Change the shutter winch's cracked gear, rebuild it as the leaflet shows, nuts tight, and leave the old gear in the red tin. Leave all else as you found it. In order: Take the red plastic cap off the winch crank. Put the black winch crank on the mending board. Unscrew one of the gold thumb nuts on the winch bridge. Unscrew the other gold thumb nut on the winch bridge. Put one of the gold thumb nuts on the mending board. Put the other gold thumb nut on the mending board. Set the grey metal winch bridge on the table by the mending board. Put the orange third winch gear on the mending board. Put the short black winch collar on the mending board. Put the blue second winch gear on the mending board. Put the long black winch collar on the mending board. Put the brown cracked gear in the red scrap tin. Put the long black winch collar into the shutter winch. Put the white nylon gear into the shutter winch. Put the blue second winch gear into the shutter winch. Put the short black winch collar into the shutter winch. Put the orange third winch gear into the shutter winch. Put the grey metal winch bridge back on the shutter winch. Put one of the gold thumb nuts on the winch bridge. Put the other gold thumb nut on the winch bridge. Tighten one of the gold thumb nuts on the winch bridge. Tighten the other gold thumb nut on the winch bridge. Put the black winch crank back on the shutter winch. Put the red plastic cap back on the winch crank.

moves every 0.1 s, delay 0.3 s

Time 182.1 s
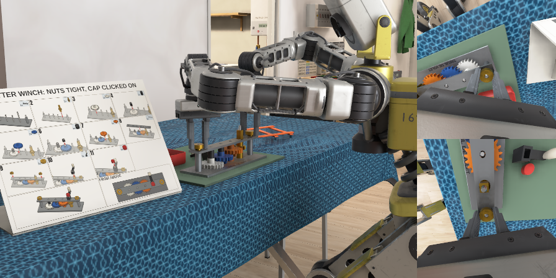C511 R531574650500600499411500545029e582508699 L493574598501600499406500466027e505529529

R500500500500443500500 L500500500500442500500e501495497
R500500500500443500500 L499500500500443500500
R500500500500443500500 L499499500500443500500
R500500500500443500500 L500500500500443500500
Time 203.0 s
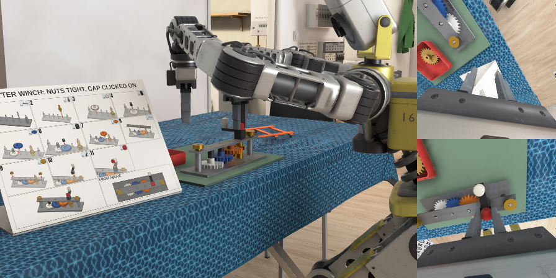C511 R522567638500600500559500581023e569522693 L486551572500600500509500400041e513518509

hold
hold
R500500500500500500500
hold
hold
hold
R500500500500500500515
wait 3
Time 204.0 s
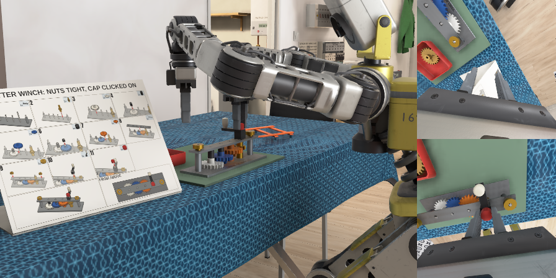C511 R522567638500600500559500581023e569522693 L486551572500600500509500400041e513518509

R500498500
R500492500
R501484500
R503476501
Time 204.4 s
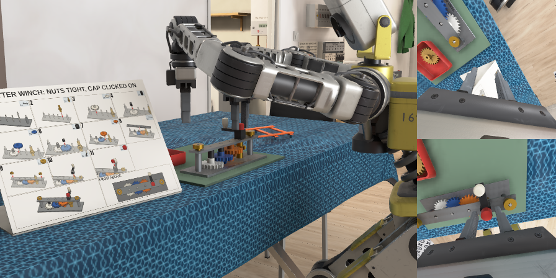C511 R522567639500600500559500581038e569522693 L486551572500600500509500400041e513518509

R509472503
R518472507e514480507
R526476509e521477511
R530484510e523485514
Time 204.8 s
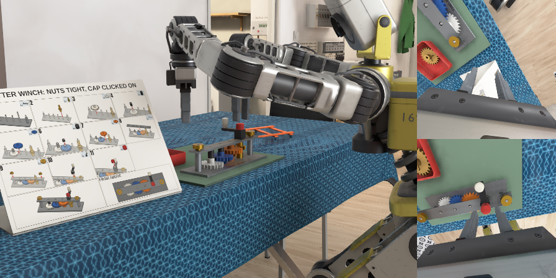C511 R524558639500600500559501581038e570518693 L486551572500600500509500400041e513518509

R528493510
R521499508
R513502504
hold
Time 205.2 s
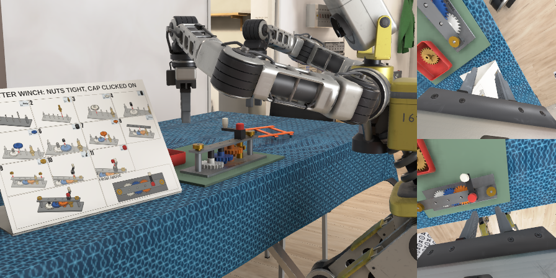C511 R535550643499600500559501581038e579512699 L486551572500600500509500400041e513518509

R501501500
hold
hold
hold
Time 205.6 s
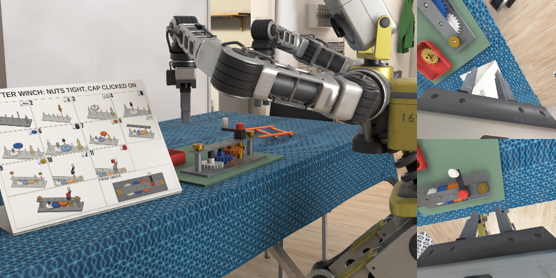C511 R539551644500600500559501581038e582512700 L486551572500600500509500400041e513518509

hold
hold
hold
hold
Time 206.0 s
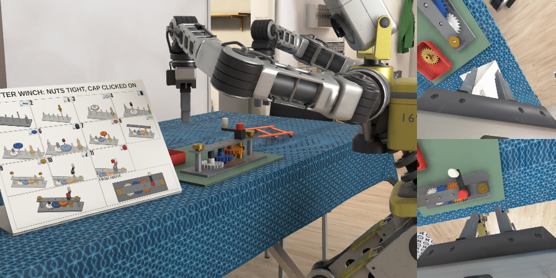C511 R539551644500600500559500581038e582512700 L486551572500600500509500400041e513518509

hold
hold
hold
hold
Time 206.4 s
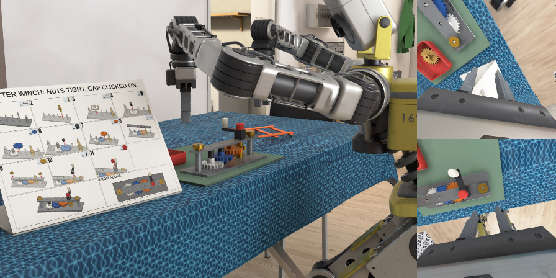C511 R539551644500600500559500581038e582512700 L486551572500600500509500400041e513518509

done
